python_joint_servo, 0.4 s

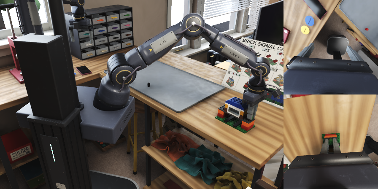R joints 57 44 -43 62 29 62 30, 164 -753 75, -1 -1 -100, -82 57 0, 14. L joints -20 17 -9 97 -18 71 19, 433 185 269, 0 0 -100, 0 -100 0, 110. Torso joints 528. Base. Camera -863 -585 700, 84 27 -48, 29 -96 -3
right.servo_j([0.997, 0.770, -0.744, 1.083, 0.510, 1.089, 0.529])
right.gripper.move(0.014)
left.servo_j([-0.351, 0.296, -0.150, 1.700, -0.316, 1.239, 0.323])
left.gripper.move(0.110)
torso.move(0.528)
base.move(0.000, 0.000, 0.000)

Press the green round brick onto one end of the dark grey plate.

right.servo_j([1.006, 0.780, -0.737, 1.076, 0.517, 1.089, 0.526])
right.gripper.move(0.000)
